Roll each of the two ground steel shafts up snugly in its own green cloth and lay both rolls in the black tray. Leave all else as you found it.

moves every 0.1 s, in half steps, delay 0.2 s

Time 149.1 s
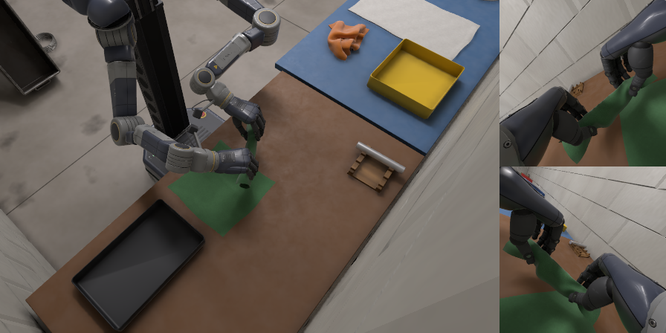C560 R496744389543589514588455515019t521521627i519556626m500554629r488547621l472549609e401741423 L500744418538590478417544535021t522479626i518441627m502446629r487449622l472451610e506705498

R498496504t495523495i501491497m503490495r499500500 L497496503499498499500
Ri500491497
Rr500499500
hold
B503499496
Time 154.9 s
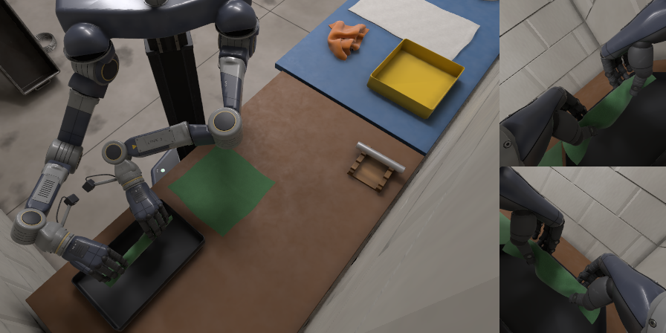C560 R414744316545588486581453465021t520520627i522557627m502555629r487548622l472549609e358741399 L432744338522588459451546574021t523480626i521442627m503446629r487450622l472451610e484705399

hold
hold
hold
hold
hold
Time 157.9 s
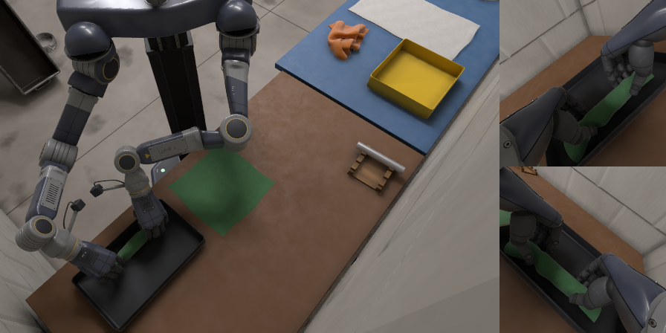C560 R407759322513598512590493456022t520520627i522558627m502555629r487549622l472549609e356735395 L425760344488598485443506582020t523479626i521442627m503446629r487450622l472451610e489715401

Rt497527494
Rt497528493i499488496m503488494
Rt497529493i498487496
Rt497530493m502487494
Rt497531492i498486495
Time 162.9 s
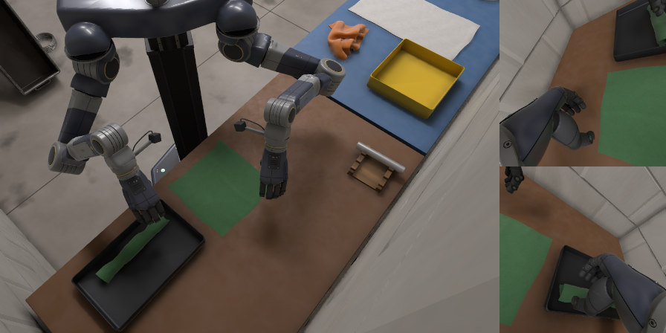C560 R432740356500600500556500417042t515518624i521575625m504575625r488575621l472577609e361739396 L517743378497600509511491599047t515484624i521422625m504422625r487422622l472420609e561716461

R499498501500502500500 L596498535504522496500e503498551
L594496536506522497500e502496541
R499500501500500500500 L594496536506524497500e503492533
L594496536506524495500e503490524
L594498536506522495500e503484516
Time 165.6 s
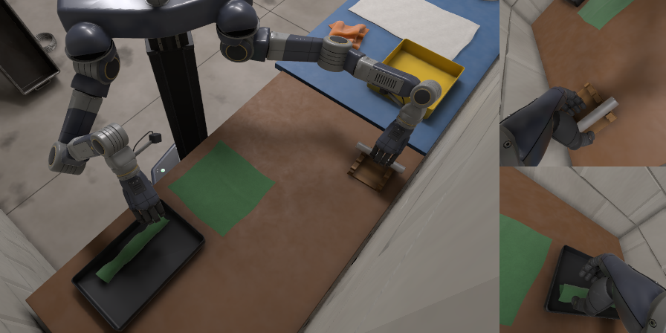C560 R432740356500600501555500417042t515518624i521575625m504575625r488575621l472577609e361740395 L605748410515597519565476572047t515484624i521422625m504422625r487422622l472420609e565703470

hold
R497500500 L499504501
L503512500
L503524500500502500500
L501534501
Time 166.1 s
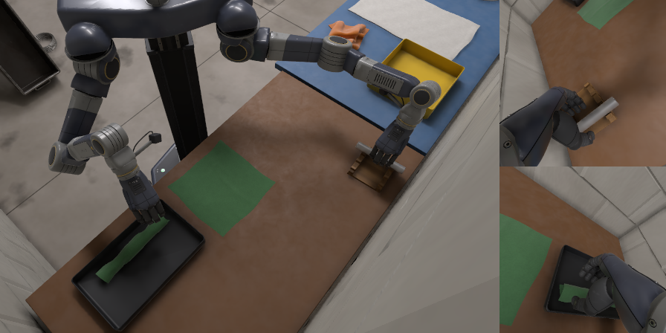C560 R432741355500600501555500417042t515518624i521575625m504575625r488575621l472577609e361740396 L605749410515597519565476572047t515484624i521422625m504422625r487422622l472420609e565703470

L499534501
L499526501
L499512501
L497504503
hold
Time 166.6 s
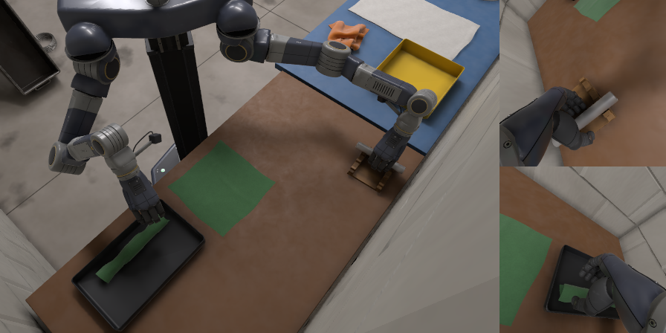C560 R432741355500600501555500417042t515518624i521575625m504575625r488575621l472577609e361740396 L606758409515597519565476572047t515484624i521422625m504422625r487422622l472420609e564707468

hold
Lt500499500i500501500r500501500l500501500
Lt500495500i500505500m500505500r500505500l500505500
hold
Lt500495500i500505500m500505500r500505500l501505500
Lt500496500i500504500m500505500r500505500l501505500
Lt500496500i500504500m500504500r500505500l500505500
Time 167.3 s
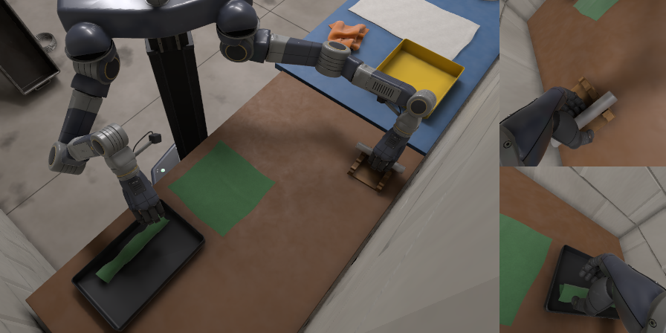C560 R432741355500600501555500417042t515518624i521575625m504575625r488575621l472577609e361740396 L606758410515597519566476572040t515481624i521426625m504426625r487426622l472424609e564708468

Lt500496500i500504500m500505500r500505500l500505500
Lt500496500i500504500m500504500r500505500l500505500
Lt500496500i500504500m500505500r500505500l500505500
Lt500496500i500504500m500505500r500505500l500505500
Lt500496500i500499500m500502500r500505500l500505500
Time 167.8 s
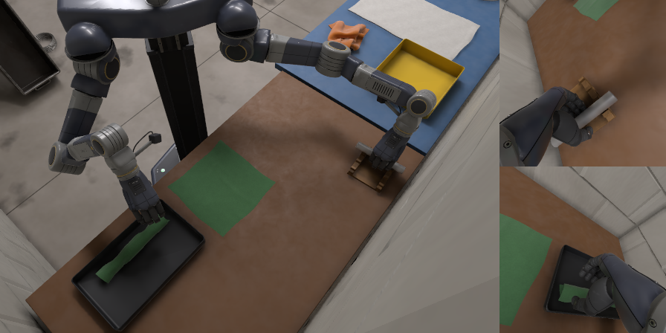C560 R432741355500600501555500417042t515518624i521575625m504575625r488575621l472577609e361740396 L606758410515597519566476572027t515475624i521432625m504433625r487433622l472431609e564708468

Lt500495500i500499500m500499500r500505500l500505500
Lt500493498i500504499m500502499r500502499l500502500
Lt501483494i500510497m500505498r501504499
Lt503474490i499514496m501508497r501505498
L497492500t503474490i499514496
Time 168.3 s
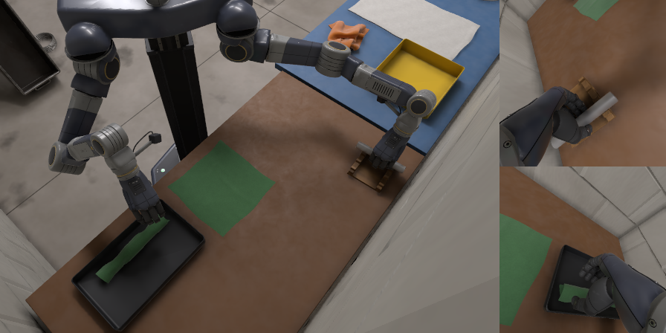C560 R432741355500600501555500417042t515518624i521575625m504575625r488575621l472577609e361740396 L606758410515597519566476572021t515471625i521434625m504436625r487438622l472439609e564708468

L497486500t502474490m501508497l500501500
L497470500i500515495
L496450501m500508497
L485436498
L469430490e504472507
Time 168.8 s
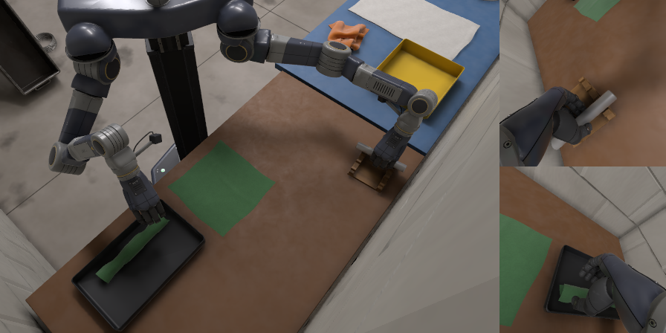C560 R433741355500600501555500417042t515518624i521575625m504575625r488575621l472577609e361740396 L607756409515597519566476572018t516469624i521435625m504437625r488438622l472439609e564707468

R497500503 L445448477e502488511
L418474466e498510518
L407492460500494500500e496524514
L411496462497486500500e495526515
L411496462493482501500e495526512
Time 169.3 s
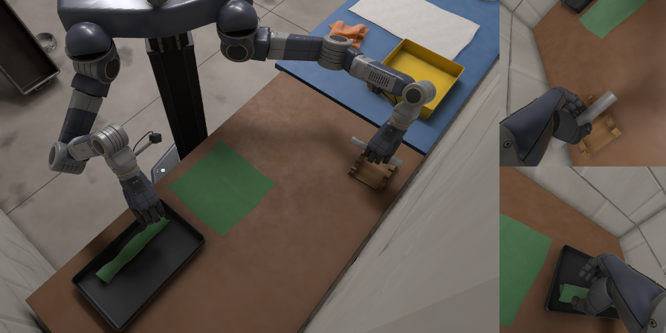C560 R432741356500600501555500417042t515518624i521575625m504575625r488575621l472577609e361740396 L592744403515597520565475572018t516469624i522435625m504437625r488438622l472439609e565705473

L407494460493478501500e494526511
L402496460494476503500e494526500
L399496457493476504500e496518496
L402496457493476501500
L402496457493476501500t500475491
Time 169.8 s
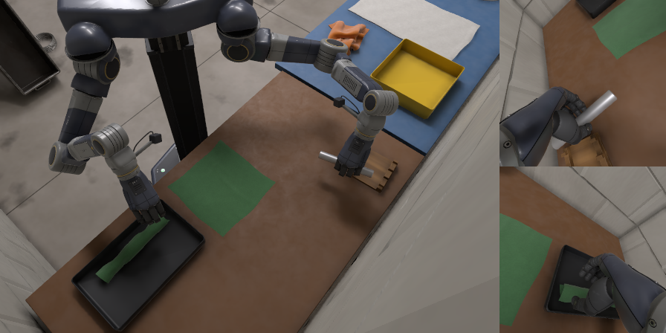C560 R432741356500600501555500417042t515518624i521575625m504575625r488575621l472577609e361740396 L567744392511598517550480584018t516469624i522435625m504437625r488438622l472439609e563712475

L400496458491476502500
L402496460493476501500e497506467
L403496458493476501500e498498459
L402496457493476501500e497496449
L402496460493476501500e493496439
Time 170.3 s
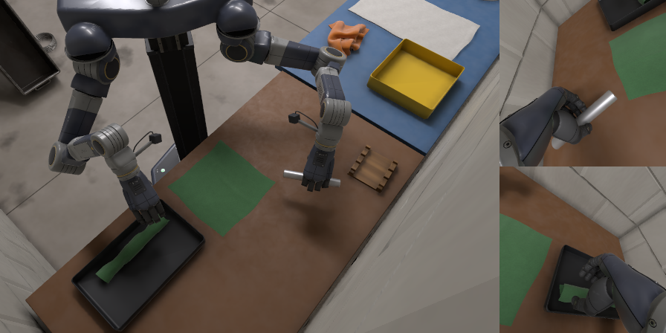C560 R432741355500600501555500417042t515518624i521575625m504575625r488575621l472577609e361740396 L543745380507599513532485594018t516469624i522435625m504437625r488438622l472439609e562715469

L402496460493476501500e489496431
L403496458493476501500e483494421
L403496458493476501500e476494417
L402496460494476503500e468492411
L402498460494476503500e458494409
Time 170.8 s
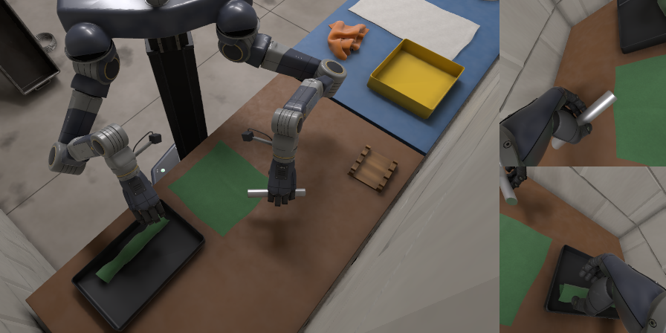C560 R432741355500600501555500416042t515518624i521575625m504575625r488575621l472577609e361740396 L513745367503600508507492599018t516469624i522435625m504437625r488438622l472439609e558714447

L403496458493476501500e448492407
L403496458493476501500e438490408
L415496466494480500500e440490422
L436496474494484500500e452492444
L464494487496490501500e468496467
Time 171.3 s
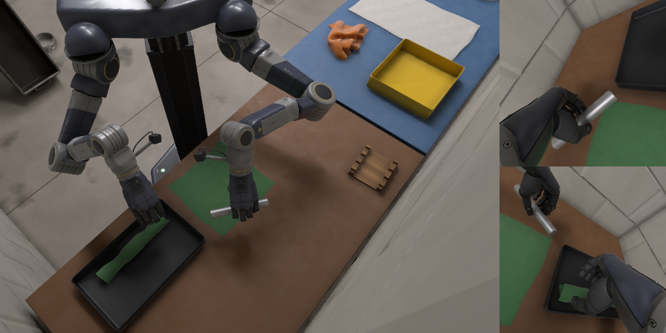C560 R432741355500600501555500417042t515518624i521575625m504575625r488575621l472577609e361740396 L486746355500600502485498599018t516469624i522435625m504437625r488438622l472439609e543711423

L487494498e485498486
Le497498497
hold
hold
hold
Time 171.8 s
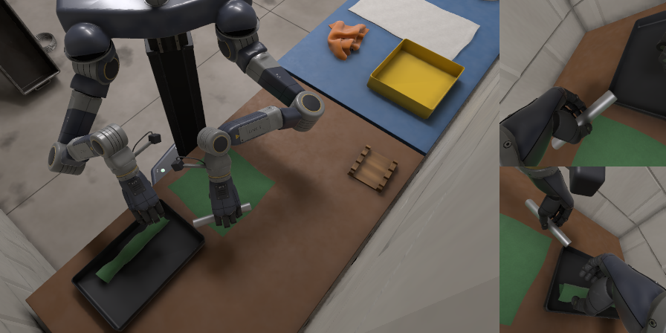C560 R432741355500600501555500417042t515518624i521575625m504575625r488575621l472577609e361740396 L479746352500600500479500598018t516469624i522435625m504437625r488438622l472439609e539711419

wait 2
L501494504
hold
Lt499475491m500508497
hold
B499499501
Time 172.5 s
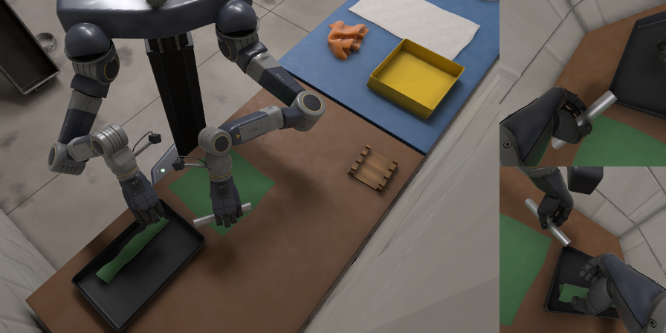C560 R432741355500600501555500417042t515518624i521575625m504575625r488575621l472577609e361740396 L479746352500600500479500598018t516469624i522435625m504437625r488438622l472439609e540711419

B497493509
B492483522
B487471536
B483461549
B481453559
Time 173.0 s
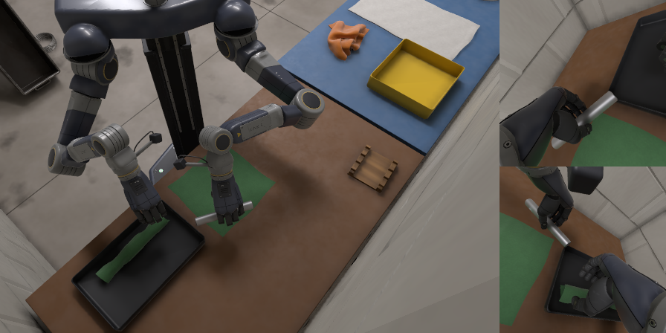C560 R434741356500600501559501419042t515518624i521575625m504575625r488575621l472577609e359740393 L481746355499600501475499597018t515470624i522436625m504437625r488438622l472439609e536711427

B479447566
B478444570
B477444571
B478446568
B480450562
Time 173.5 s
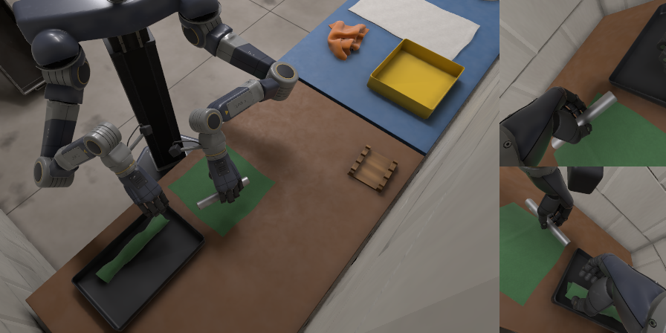C560 R432741362500600501575500434042t515518624i521575625m504575625r488575621l472577609e353740382 L479746371500600500455500589018t515470624i522436625m504437625r488438622l472439609e520711451

B483457553
B486466542
B490477530
B495489515
hold
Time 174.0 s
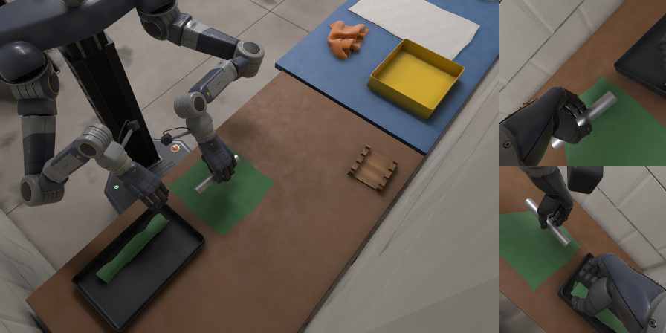C560 R431741366500600501588500452042t515518624i521575625m504575625r488575621l472577609e350740369 L474746385500600500436500577018t515470624i522436625m504437625r488438622l472439609e496711473

hold
L500496503
R494498503500500500500
hold
hold
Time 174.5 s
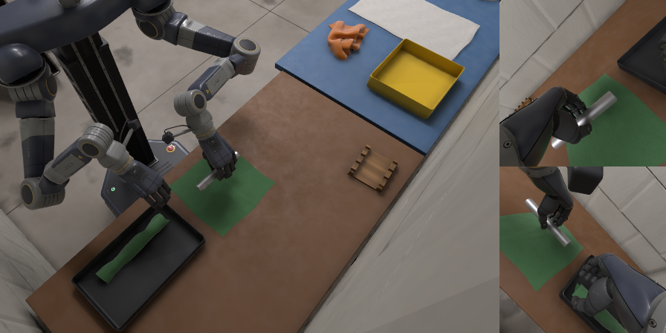C560 R432741367500600501589501454042t515518624i521575625m504575625r488575621l472577609e350740367 L475746387499600500434499575018t515470624i522436625m504437625r488438622l472439609e494711476

hold
hold
L500508503
L499522501
L500536503
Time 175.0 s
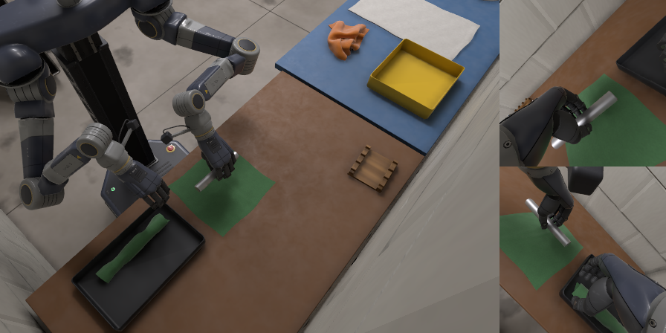C560 R431741367500600501589501454042t515518624i521575625m504575625r488575621l472577609e350740367 L474746387500600500434500575018t515470624i522436625m504437625r488438622l472439609e494712476

L500546503
L501542501500502500500
L500532503e498514507
L500522503e498508504
L499516501e497508503
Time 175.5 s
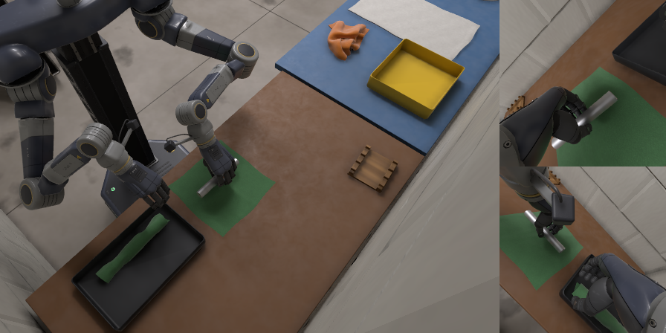C560 R431741367500600501589501454042t515518624i521575625m504575625r488575621l472577609e350740367 L474757387499600500435499576018t515470624i522436625m504437625r488438622l472439609e492718477

L499510501e499506501
L497506503e500504500
L499500501
hold
hold
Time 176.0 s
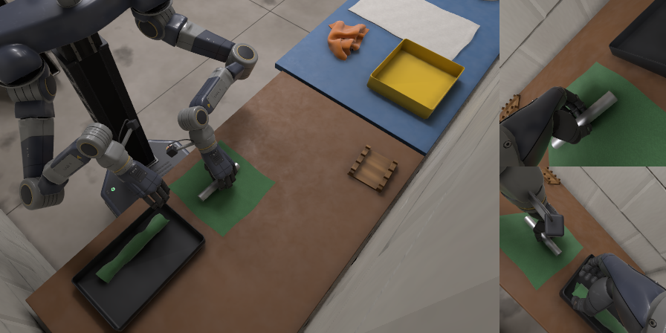C560 R431741367500600501589501454042t515518624i521575625m504575625r488575621l472577609e350740367 L474763387499600500435499576018t515470624i522436625m504437625r488438622l472439609e492720478

hold
L500498503t500487496i499507498m500504498r500502499
L500496503t500499500i500501500m500501500r500501500
Lt500501500i500498500m500498500r500498500l500498500
Lt500502500i500497500m500497500r500497500l500497500
Lt500503500i500496500m500496500r500495500l500495500
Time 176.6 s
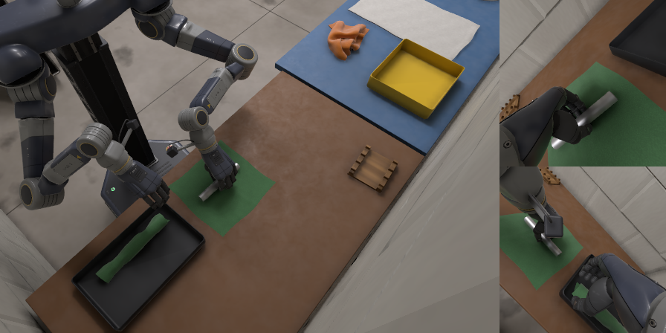C560 R431741367500600501589501454042t515518624i521575625m504575625r488575621l472577609e350740367 L475763387499600500435499576021t516472625i521435625m504437625r487438622l472439609e492720479

Lt500508499i500492500m500493500r500490500l500488500
Lt500509499i500492500m500491500r500490500l500487500
Lt499506500i500496500r500492500l500490500
hold
hold
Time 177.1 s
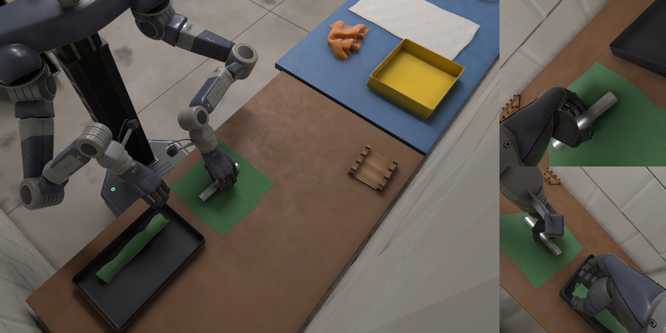C560 R431741367500600501589501454042t515518624i521575625m504575625r488575621l472577609e350740367 L475763387500600500435499576039t516480624i521426625m504427625r487427622l472425609e492720478

hold
L499498501
L499496501
L499494501
L497486503
L497474503
R502504509 L499462511500502500500
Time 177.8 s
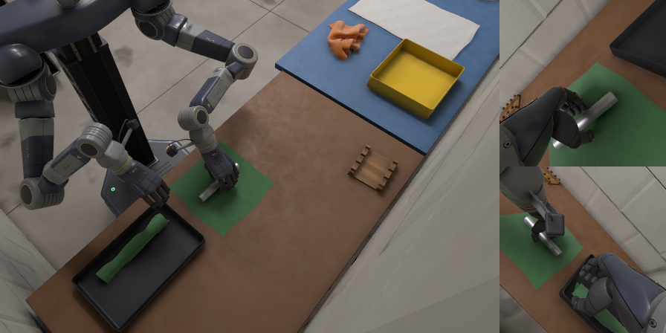C560 R431741367500600501589501454042t515518624i521575625m504575625r488575621l472577609e350740367 L475762387499600500435499576041t515482625i521426625m504425625r487424622l472423609e492719478

R513514520 L501452528499504499500e513476520
R527526535 L503460554499508499500e516482548
R537538550499500499500 L503480581500512500500e514500579
R538544554 L502500595500516500500e508514601
R533544548499500499500 L502508595500518500500e499516606
